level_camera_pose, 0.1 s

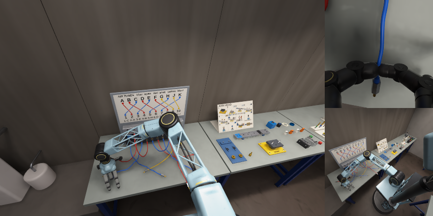R -377 959 491, -1 100 1, 42 1 -91, 0, tips 0 -11 157, 30 108 170, 0 7 158, -30 94 176. Base. Head -9 36. Camera 1002, 0 58 81, 100 0 0
R406740373499600501542501409000t500500500i500500500m500500500r500500500 B500500500 E500500

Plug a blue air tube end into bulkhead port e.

R406739373499600501541501409000t500516490m500477482 E499500
